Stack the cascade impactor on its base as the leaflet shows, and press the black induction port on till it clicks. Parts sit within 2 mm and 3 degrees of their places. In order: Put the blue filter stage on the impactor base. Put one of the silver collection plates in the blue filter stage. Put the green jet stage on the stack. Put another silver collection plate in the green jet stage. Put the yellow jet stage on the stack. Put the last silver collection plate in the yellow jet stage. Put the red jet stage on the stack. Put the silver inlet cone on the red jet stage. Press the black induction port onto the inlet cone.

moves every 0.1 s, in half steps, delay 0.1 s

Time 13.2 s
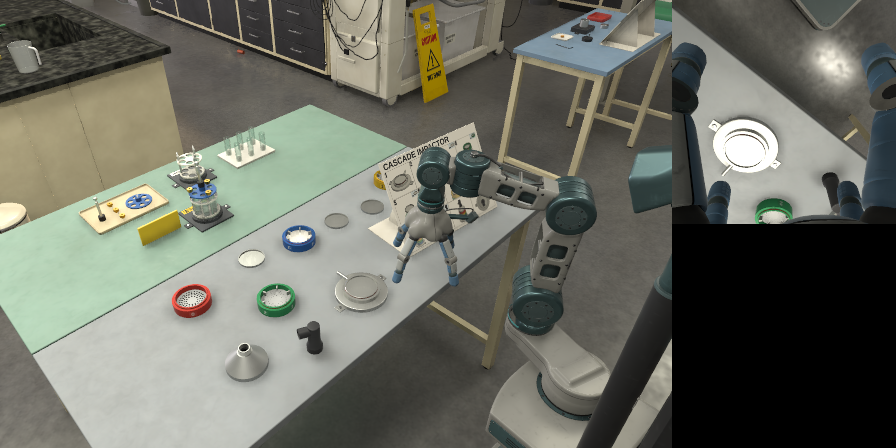C537 R548714489500600500423500437160t500407658i593500658m500593658r407500658e616662470

hold
R500494500
R500480500e500482500
R500464500e500464500
R500454500e500456500
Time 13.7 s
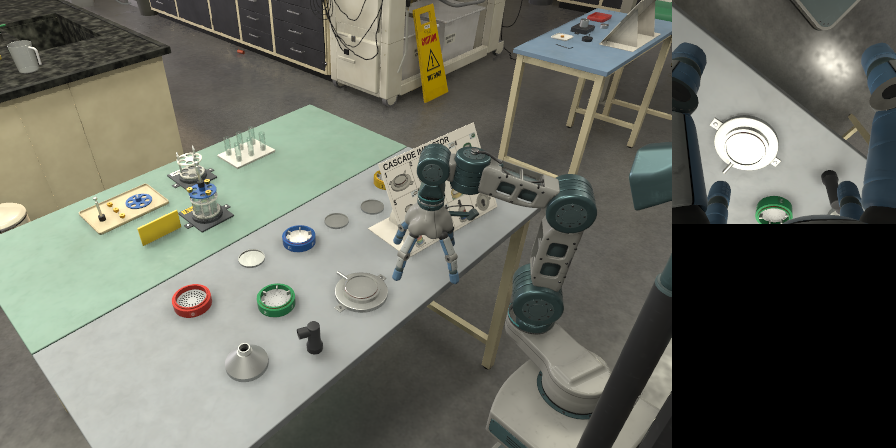C537 R548710489500600500423500437160t500407658i593500658m500593658r407500658e616660470

R500452500e497458500
R500454500e500458500
R500460500e500458500
R500470500e503458500
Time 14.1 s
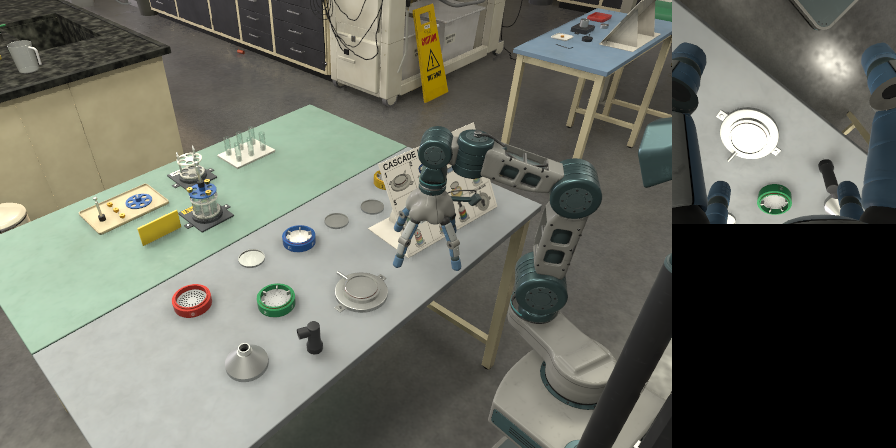C537 R548700489500600500423500437160t500407658i593500658m500593658r407500658e616651470

R500484500e503474500
hold
hold
hold
